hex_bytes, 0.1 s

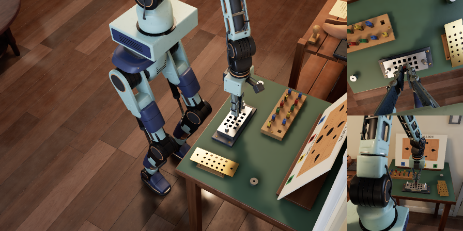R 148 1092 936, 0 100 1, -54 1 -84, 9. Base. Camera 1163, -5 76 64, 100 6 0

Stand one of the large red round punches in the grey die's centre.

7F980C810800800800FFF800800800
